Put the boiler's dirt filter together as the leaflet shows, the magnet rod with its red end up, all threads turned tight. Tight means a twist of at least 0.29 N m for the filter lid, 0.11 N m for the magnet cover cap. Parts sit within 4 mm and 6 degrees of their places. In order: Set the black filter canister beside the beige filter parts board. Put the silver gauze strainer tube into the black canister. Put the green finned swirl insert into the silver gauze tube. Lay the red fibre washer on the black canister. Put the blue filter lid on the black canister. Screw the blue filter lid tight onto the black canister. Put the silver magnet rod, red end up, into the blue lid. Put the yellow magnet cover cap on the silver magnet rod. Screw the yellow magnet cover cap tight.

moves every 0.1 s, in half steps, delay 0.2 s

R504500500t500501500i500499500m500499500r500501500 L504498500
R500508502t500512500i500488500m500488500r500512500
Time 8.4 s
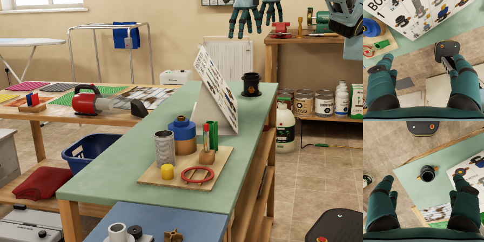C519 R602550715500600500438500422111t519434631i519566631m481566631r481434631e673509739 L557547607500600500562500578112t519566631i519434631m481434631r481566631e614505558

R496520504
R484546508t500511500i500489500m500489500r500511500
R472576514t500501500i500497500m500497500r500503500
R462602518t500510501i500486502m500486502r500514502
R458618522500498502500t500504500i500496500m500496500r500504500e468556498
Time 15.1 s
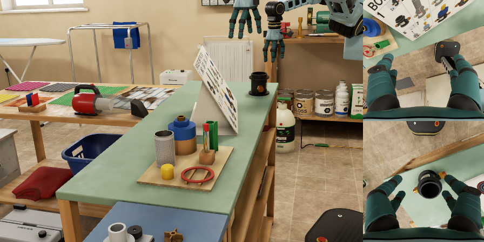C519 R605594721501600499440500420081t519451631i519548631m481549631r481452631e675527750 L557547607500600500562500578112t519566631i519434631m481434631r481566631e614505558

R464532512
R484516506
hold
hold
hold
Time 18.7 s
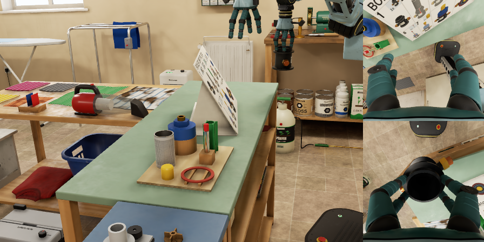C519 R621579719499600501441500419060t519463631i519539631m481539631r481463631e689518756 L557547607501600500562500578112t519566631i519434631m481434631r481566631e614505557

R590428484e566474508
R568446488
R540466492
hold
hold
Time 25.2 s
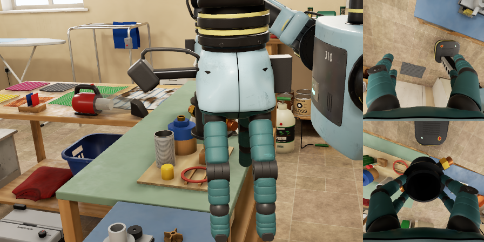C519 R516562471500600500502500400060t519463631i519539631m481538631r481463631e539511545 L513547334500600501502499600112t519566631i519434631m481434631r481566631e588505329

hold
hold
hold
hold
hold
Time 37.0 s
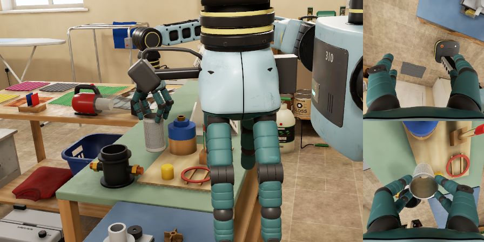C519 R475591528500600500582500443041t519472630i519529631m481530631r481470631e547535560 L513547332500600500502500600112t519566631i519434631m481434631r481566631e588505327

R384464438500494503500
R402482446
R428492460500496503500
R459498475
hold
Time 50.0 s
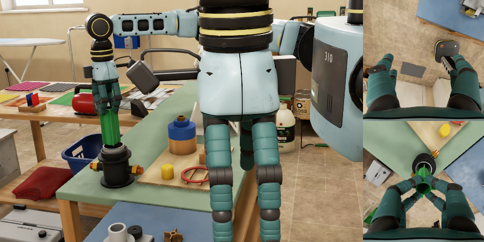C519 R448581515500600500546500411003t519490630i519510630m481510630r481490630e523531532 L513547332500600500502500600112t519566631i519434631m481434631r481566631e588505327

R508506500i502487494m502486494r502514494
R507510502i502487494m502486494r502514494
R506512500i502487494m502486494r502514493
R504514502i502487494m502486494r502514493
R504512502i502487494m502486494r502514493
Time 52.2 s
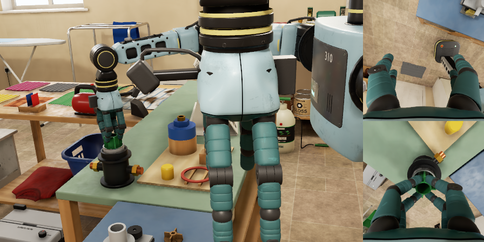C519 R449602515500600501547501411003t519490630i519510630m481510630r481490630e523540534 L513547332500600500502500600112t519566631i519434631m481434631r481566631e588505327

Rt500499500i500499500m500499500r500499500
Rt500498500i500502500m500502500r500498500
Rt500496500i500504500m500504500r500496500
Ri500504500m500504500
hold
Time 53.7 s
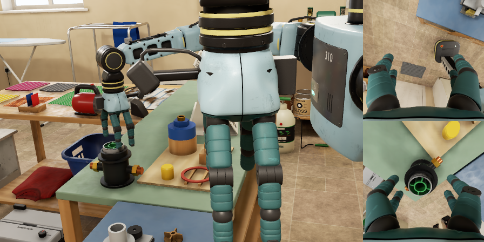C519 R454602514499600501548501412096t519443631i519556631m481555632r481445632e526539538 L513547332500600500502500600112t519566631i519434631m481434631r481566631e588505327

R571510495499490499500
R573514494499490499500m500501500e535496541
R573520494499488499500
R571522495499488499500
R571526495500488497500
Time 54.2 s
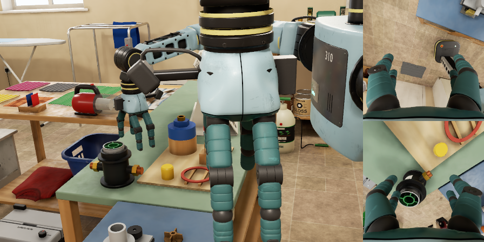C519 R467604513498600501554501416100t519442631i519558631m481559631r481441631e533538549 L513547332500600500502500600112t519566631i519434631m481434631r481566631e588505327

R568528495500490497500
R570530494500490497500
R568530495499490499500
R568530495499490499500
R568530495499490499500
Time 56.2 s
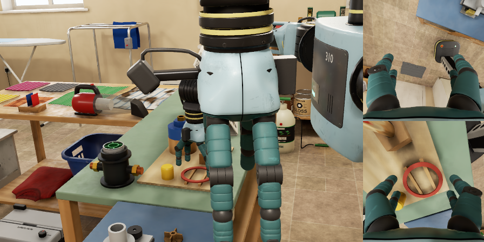C519 R508625509500600500572500430100t519442631i519559631m481559631r481441631e554544564 L513547332500600500502500600112t519566631i519434631m481434631r481566631e588505328

R500506500
R497514500
R497524500
R499530501t500501500i500499500m500499500r500501500
R500528500t500505501i500493501m500493501r500507501
R501520501t500505500i500495500m500495500r500505500
Rt500505500i500495500m500490500r500505500
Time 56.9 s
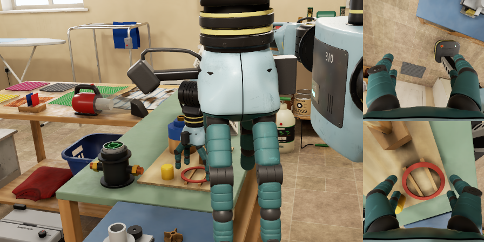C519 R507628509500600500572500430100t519442631i519558631m481559631r481441631e553545564 L513547332500600500502500600112t519566631i519434631m481434631r481566631e588505328

R503504500t500504500i500496500m500497500r500504500
Rt500505500i500496500m500496500r500504500
Rt499500500i500496500m500501500r500504500
Rt500502500m500496500
Rt500505501i500492501m500490501r500508501
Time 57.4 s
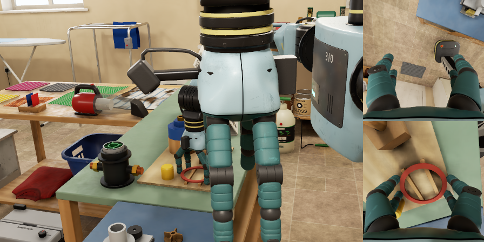C519 R507631509500600500572500430087t519448631i519552631m481552631r481448631e552546563 L513547332500600500502500600112t519566631i519434631m481434631r481566631e588505328

Rt500510501i500487501m500484501r500513501
R501498501i500486501r500514501
R501488501i500487501
R499474501
R487452501
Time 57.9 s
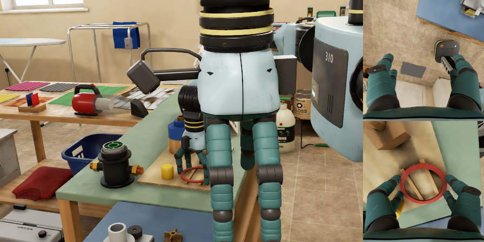C519 R507631509500600500572500430083t519450631i519549632m481550632r481450631e552546563 L513547332500600500502500600112t519566631i519434631m481434631r481566631e588505328

R469434504
R439424507499498499500e479474486
R413424508e460472477
R392428509500496500500e449468468
R381430508
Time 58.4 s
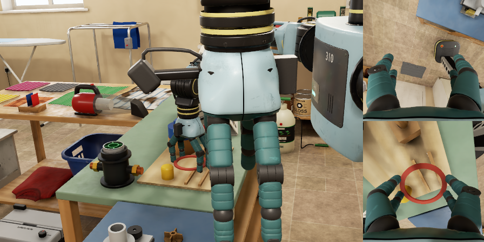C519 R501620510500600500572500431083t519450631i519549632m481550632r481450631e552543563 L513547332500600500502500600112t519566631i519434631m481434631r481566631e588505328

R378434511501496501500
R373436512500496503500
R373446512500496503500
R371460512500496503500
R371480512e425502411
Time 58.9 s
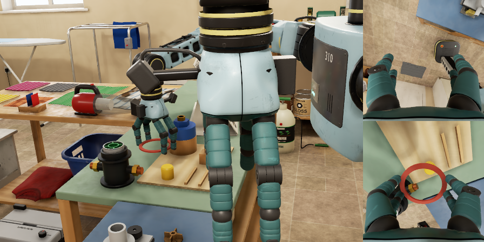C519 R477607512501600500574499433083t519450631i519549632m481550632r481450631e540538555 L513547332500600500502500600112t519566631i519434631m481434631r481566631e588505327

R379498512501496501500e426510400
R403508509
R433510507501498504500
R464508505
hold
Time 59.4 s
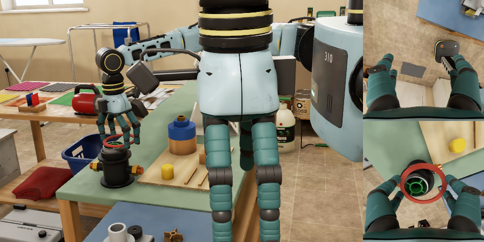C519 R453604514502600499576498434083t519450631i519549632m481550632r481450631e526539538 L512547332500600500502500600112t519566631i519434631m481434631r481566631e588505327

hold
hold
hold
hold
hold
R504504504491500508500
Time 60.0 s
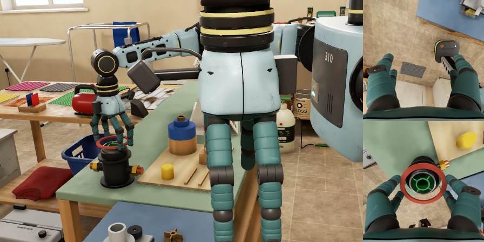C519 R449605514500600500576500435083t519450631i519549632m481550632r481450631e523540533 L513547332500600500502500600112t519566631i519434631m481434631r481566631e588505327

R507508507484500515500
R507516507481500517500
R507520507485500513500
R504522504491500508500
R503520500
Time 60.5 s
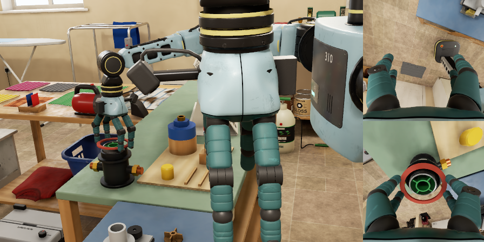C519 R449607515493599493576500435083t519450631i519549632m481550632r481450631e526541539 L513547332500600500502500600112t519566631i519434631m481434631r481566631e588506327

R499514496
R496508493501500499500
R496508493512500489500
R497510494521500481500
R499508496519500483500
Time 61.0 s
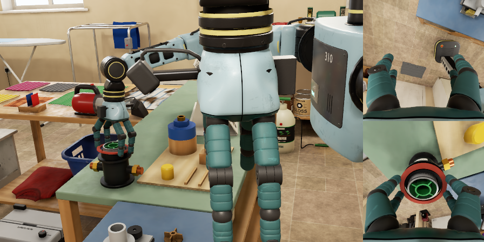C519 R449610514492599490576500435083t519450631i519549632m481550632r481450631e527543541 L513547332500600500502500600112t519566631i519434631m481434631r481566631e588506327

hold
hold
hold
hold
hold
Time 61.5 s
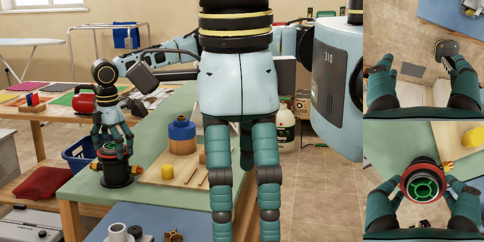C519 R449611514500600500576500435083t519450631i519549632m481550632r481450631e522544532 L513547332500600500502500600112t519566631i519434631m481434631r481566631e588505328

R504504502
R506510503
R506512503
R503512503t500506501i500491501m500489501r500510501
R503508503t500502500i500497500m500496500r500503500
Rt500499500i500501500m500501500r500499500
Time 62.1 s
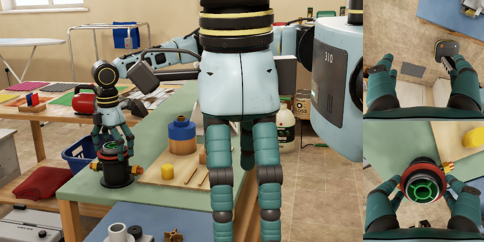C519 R449613514500600500576500435083t519450631i519549632m481550632r481450631e522544532 L513547332500600500502500600112t519566631i519434631m481434631r481566631e588506327

Rt500497500i500503500m500503500r500497500
Rt500495500i500505500m500505500r500495500
Rt500493500i500507500m500507500r500493500
Rt499495500m500505500r500495500
hold
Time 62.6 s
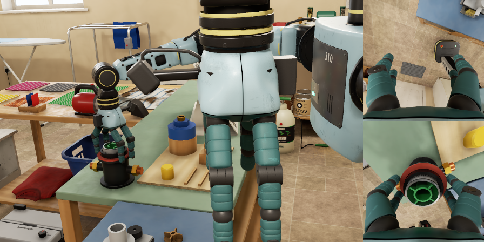C519 R449614514500600500576500435089t519447631i519553632m481553631r481447631e522545532 L513547332500600500502500600112t519566631i519434631m481434631r481566631e588506327

hold
hold
R506490503 L505506512501496499500t500488500i500512500m500512500r500488500
R511482509t500498500i500502500m500502500r500498500 L509514527506490497500
R524472521 L514530552512478492500t500489500i500511500m500511500r500489500
R542468537t500499500 L519542572518470490500t500489499i500510499m500510499r500490499
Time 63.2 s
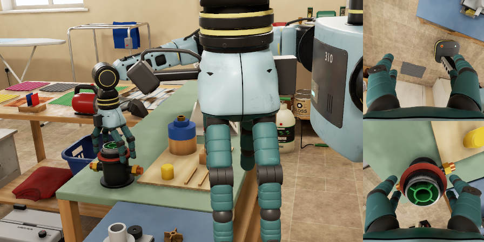C519 R449614514500600500576500435100t518441631i519558631m481558631r481442631e522545532 L513547332500600500501500600112t519564631i519436631m481436631r481564631e588506327

R560468557e551472578 L524554589520462487500t500489500i500511500m500511500r500489500
R576472572e564472588 L525558599522460486500t500489500i500511500m500511500r500489500
R585476579500498500500 L526562603523456487500t500496500i500507500m500507500r500493500
R589480584 L527562605525456486500t500485499i500523498m500523498r500477498e497498500
R591480585 L529562603525456486500t500496500i500505500m500505500r500495500
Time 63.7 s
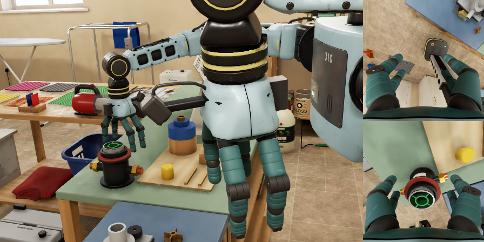C519 R457608522499600500576501435104t518440631i519560631m481560631r481440631e530540544 L516556346506599511481490598074t519544631i519454631m481454631r481546631e588506327

R591480585 L528562602525456486500t500485498i500523496m500523496r500477496
R592482584500498497500 L526564603525456486500t500506500i500492500m500492500r500508500
R592482584 L526564603525456486500
R592482584 L528564602525456486500i500487501m500487501r500513501
R589482584 L528564602526456487500
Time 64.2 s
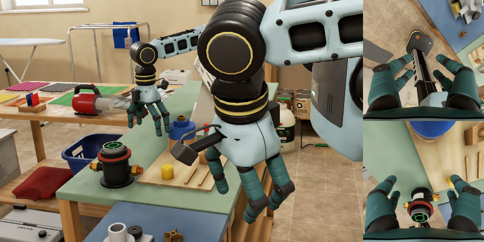C519 R474604539499600500576501435104t518440631i519560631m481560631r481440631e548538561 L521569367510595529451479585043t519532630i519472630m481472630r481528630e588506327

R585480579500498497500 L528562599526456487500e480506496
R579482572 L526558595523458487500
R562486557 L522546578520466490500
R545492540 L516534556515474492500
R526494523 L508520533510484496500
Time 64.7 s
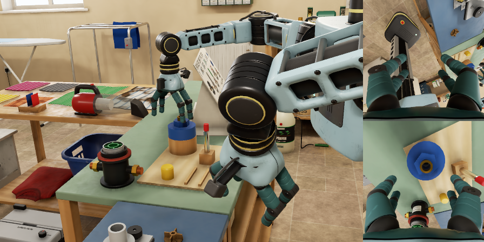C519 R492600555499600500577501436104t518440631i519560631m481560631r481440631e567540569 L526582388508588547426473562065t519541631i519460631m481460631r481540631e584507326

hold
hold
R503498500500500500500 L503500500
hold
R503500500
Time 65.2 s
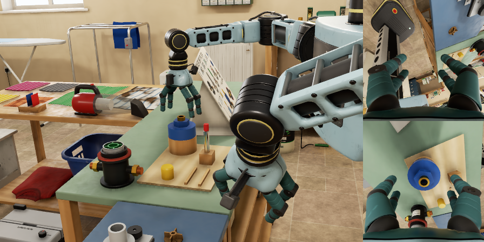C519 R497599560500600500577500437104t518440631i519560631m481560631r481440631e573541571 L527586396505584553419472551065t519541631i519460631m481460631r481540631e581508326

hold
hold
L503500497
hold
hold
L504498499
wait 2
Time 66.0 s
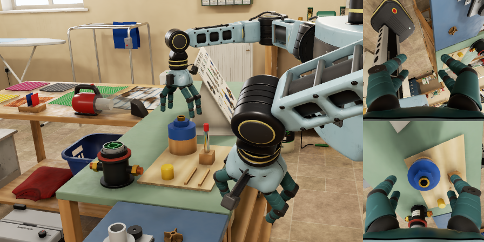C519 R497599560500600500577500437104t518440631i519560631m481560631r481440631e573541571 L527586396505584554419472551065t519541631i519460631m481460631r481540631e582508326

hold
R503510497
R503522497
R503542497
R503558497
R503566497
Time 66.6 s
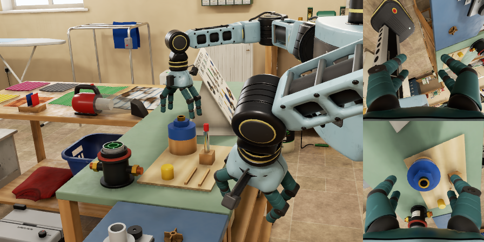C519 R497601560500600500577500437104t518440631i519560631m481560631r481440631e573542571 L528586396505584553419472551065t519541631i519460631m481460631r481540631e582508326

R503564497t500501500
R501550499t500505501i500492502m500492502r500508502
R501534499t500504500i500496500m500496500r500504500
R501518499t500511499i500490499m500490499r500511499
Rt500510499i500492499m500491499r500509499
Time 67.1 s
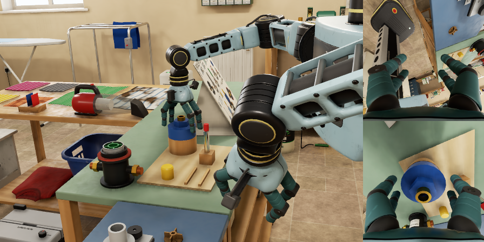C519 R497613560500600500577500437101t518441631i519559632m481559632r481441632e572543571 L528586396505584553419472551065t519541631i519460631m481460631r481540631e582508326

Rt500509499i500491499m500491499r500509499
Rt500506501i500491501m500491501r500509501
Rt500514501i500478500m500479500r500522500
Rt500522499i500465497m500465497r500535497
Rt500522498i500465496
Rm500466496
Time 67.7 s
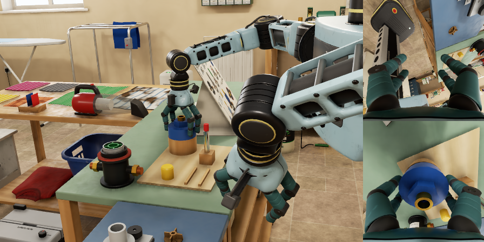C519 R497615560500600500577500437080t518453631i519549631m481548631r481452631e571543570 L528586396505584553419472551065t519541631i519460631m481460631r481540631e582508326

Rt500521499
Rt500519499i500468497m500468497r500531497
Rt500518500i500469498m500470498r500529498 Le501526486
Ri500470498m500471498r500528498 Le506554473
Rt499517500i500471498r500527498 Le506576465
Ri500470498r500528498 Le504582466
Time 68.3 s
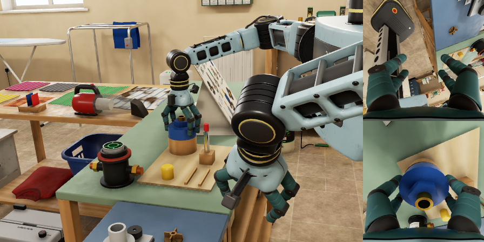C519 R497615560500600500577500437078t519454631i519548632m481548632r481453632e571543570 L528586396505584553419472551065t519541631i519460631m481460631r481540631e582508325

R501496499t499520499i500468497m500468497r500531497 L500502503t500495500i500505500m500505500r500495500e497580470
R503488500 L491506514501496499500e481574476
R503474500 L480512532504492496500t500495500i500505500m500505500r500495500e459590478
R501452499 L465520556509484495500t500495500i500505500m500505500r500495500
R501434499 L448528577513476494500t500495500i500505500m500505500r500495500e415724504
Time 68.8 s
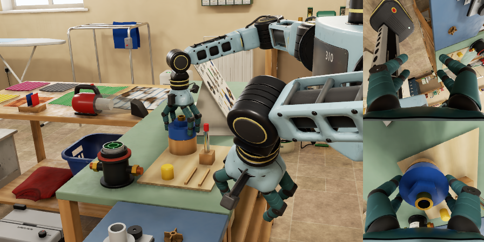C519 R497614560500600500577500437078t519454631i519548632m481548631r481453632e571543570 L527587397505584554418472550058t519537631i519463631m481463631r481537631e582523319

R500418497 L433532593517468492500t500495500i500505500m500505500r500495500
R496412493 L427536607519464491500t500495500i500505500m500505500r500495500
R484418482 L426536618518464490500t500495500i500505500m500505500r500495500e404652576
R469430469499496499500 L426536621518464490500t500495500i500505500m500505500r500495500
R447448448499494499500e434474481 L426538621518464490500t500495500i500505500m500505500r500495500
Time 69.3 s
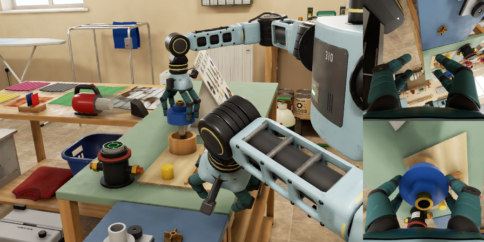C519 R497601559499600500577501437078t519454631i519548632m481548631r481453632e573542571 L515593413500578563409474532044t519530631i519469631m481469631r481531631e567562321

R431464433500490500500 L426538618519464491500t500495500i500505500m500505500r500495500
R419472420500490500500 L426538615519464491500t500495500i500505500m500505500r500495500
R414476414500490500500 L428538614519464491500t500495500i500505500m500505500r500495500
R411480411500490500500 L428538614519464491500t500495500i500505500m500505500r500495500
R411482411501488501500 L428538614519464491500t500495500i500505500m500505500r500495500
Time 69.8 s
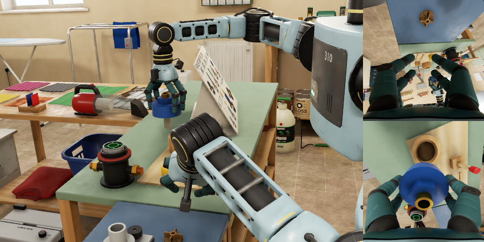C519 R484592548500600500580500440078t519454631i519548632m481548631r481453632e561537567 L499601438490570570402480506030t519522631i519476631m481476631r481524631e550582339

R411482411500488503500 L425538614519464491500t500495500i500505500m500505500r500495500
R412482409500488503500 L425538614519464491500t500495500i500505500m500505500r500495500
R412482409500490503500e408486413 L427540612519464491500t500495500i500505500m500505500r500495500
R412486409500490503500e410492404 L428540614519464491500t500495500i500505500m500505500r500495500
R416490417500490503500e419494398 L429538610519464491500i500505500m500505500r500495500
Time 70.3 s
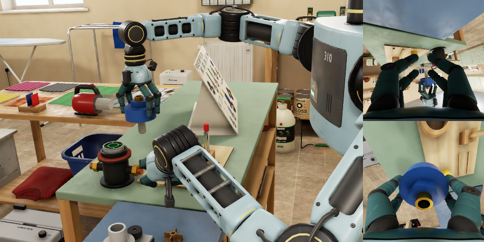C519 R466589531501600500585499447078t519454631i519548632m481548631r481453632e541534555 L483608462478562575402489481015t519515631i519483631m481483631r481517631e542592359

R426494424500490503500 L436536602517466492500t500499500i500502500m500502500r500498500
R445498442 L448528582514472495500t500494497i500510496m500510496r500490496
R465500459 L463520558510480496500t500499499i500502499m500502499r500498499
R484500477501498501500 L480510532t500494498i500509497m500509497r500491497
R495498488 L492504512t500492497i500513494m500513494r500487494
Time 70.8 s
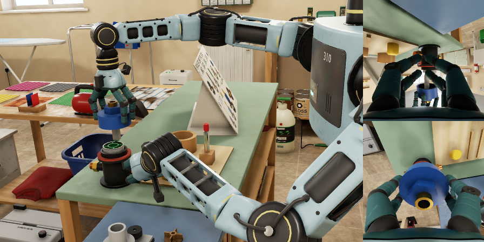C519 R450588516501600500588499452078t519454631i519548632m481548631r481453632e525533537 L469616483466556576408499460001t519508630i519491630m481491630r481509630e538595382

Lt500489495i500517491m500517491r500483491
Lt500504502i500496502m500496502r500504502
Li500495502
Lm500495502r500505502
hold
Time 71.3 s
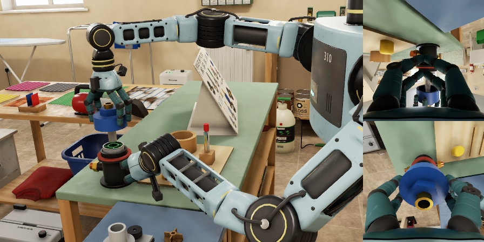C519 R449588514500600500588500453078t519454631i519548632m481548631r481453632e523533532 L468617486464555575410500456000t519508630i519493629m481493629r481507629e538595386

hold
R503496497 L502498496m500500501r500500501
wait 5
R503500497
R503502497
R503506497
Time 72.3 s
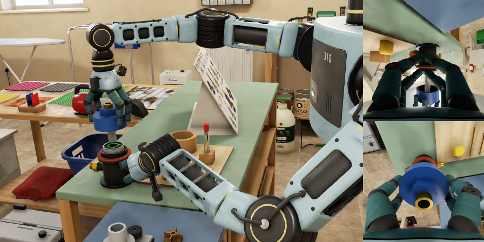C519 R448588514500600500588500453078t519454631i519548632m481548631r481453632e523533532 L467617485463555575410500456004t519510631i519490630m481490632r481510632e538595386

R503510497
R504512496
R506512497
R504510499
hold
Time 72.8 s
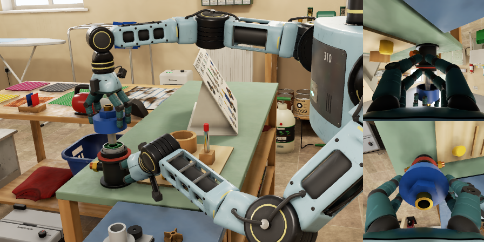C519 R448589514500600500588500453078t519454631i519548632m481548631r481453632e523534532 L467617485463555575410500456004t519510631i519490630m481490632r481510632e538595386

R503502497
Rt500519499i501468497m501469497r501530497
hold
hold
R503508497 L500502508500498500500t500495500i500504501m500506500r500494500
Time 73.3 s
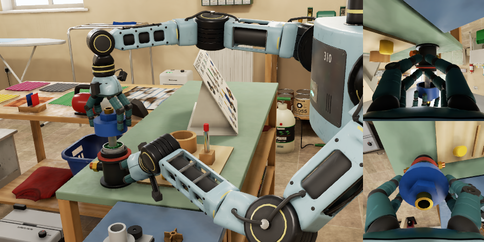C519 R448591514500600500588500453078t519454631i519548632m481548631r481453632e523535533 L467617485463555575410500456004t519510631i519490630m481490632r481510632e538595386

R503524497 L496510520
R503546497 L488520538t500495500
R504562499i501468497m501469497r501529497 L483530550t500498499i500503499m500505498r500495498
R504566499i501469497m501469497r501529497 L482534557t500491495i500514493m500515492r500485492
R506558497i501469497m501469497r501529497 L484534557t500490495i500516492m500517491r500483491
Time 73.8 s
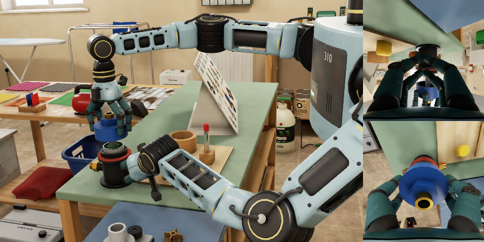C519 R448596514500600500588500453078t519454631i519548632m481548631r481453632e523537533 L466619489463555575410500456000t519506631i519492632m481493632r481507632e537594389

R506540497i501469497m501470497r501529497 L489524548t500496499i500506498m500507497r500493497
R506524497i501469497m501470497r501529497 L494516535
Ri501469497m501470497r501529497 L499508523501498501500t500497499i500505498m500506497r500494497
R503502497499506501500t499518499i501469497m501470497r501529497 L502502514m500506497r500494497
R503502497500544500500i501469498m501470498r501528498e498500491 Lt500498498
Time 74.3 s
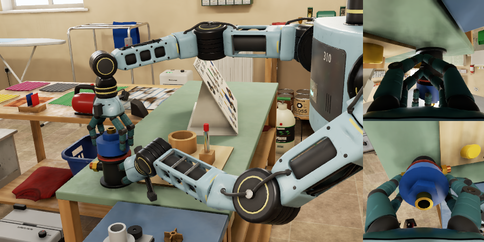C519 R449606514500600500588500453078t519454631i519548631m481548631r481454632e523542533 L463625500463555575410500456000t519505631i519493632m481494632r481506632e535590401

R503502497500586500500i501469498m501470498r501528498 L503500503i500505497m500506497r500494497
R503502497500620500500i501470498m501471498r501528498 L501500499
R503502497500636500500i501470498m501471498r501528498e495498491 Lt500497499m500505497r500495497
R503502497500642500500i501470498m501470498r501528498 Li500504498
R502502496500642500500i501470498m501470498r501528498
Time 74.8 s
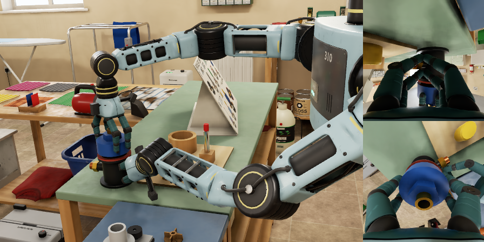C519 R449606514500600500558500419078t519454631i519548632m481548631r481453632e523542533 L463625501462554575411500455000t519506630i519493631m481494631r481506631e535589403

R502502496499642499500i501470498m501471498r501528498e496500490 Lt500498499m500505498
R502502496499642499500i501470498m501471498r501528498 Lr500495498
R502502496499644499500i501470498m501471498r501528498
R502502496500644500500i502470498m502470498r502529498e496498493
R502502496500644500500i502470498m502470498r502529498
